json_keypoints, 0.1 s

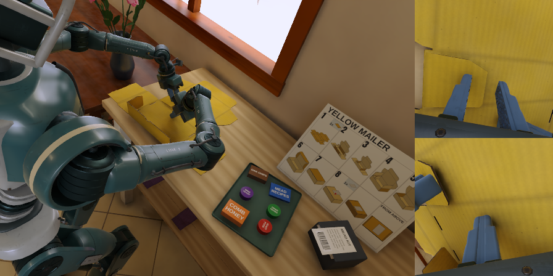R 540 23 16, -4 53 -85, -9 -84 -53, 0. L 604 78 30, 16 -35 -93, -7 -94 34, 32. Base. Camera -77 -538 773, 60 36 -71, 66 -73 18
{"right": {"points": [543.9, -40.7, 117.1, 540.5, 31.7, 21.0, 538.7, 14.8, 10.4]}, "left": {"points": [585.1, 119.8, 140.6, 602.0, 53.7, 38.5, 605.9, 102.9, 20.7]}, "base": [0.0, 0.0, 0.000]}

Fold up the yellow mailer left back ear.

{"right": {"points": [542.3, -39.0, 101.3, 536.8, 31.9, 4.1, 535.0, 14.8, -6.2]}, "left": {"points": [569.3, 123.3, 146.9, 584.9, 59.6, 43.0, 588.5, 109.0, 26.4]}, "base": [0.0, -0.1, 0.000]}
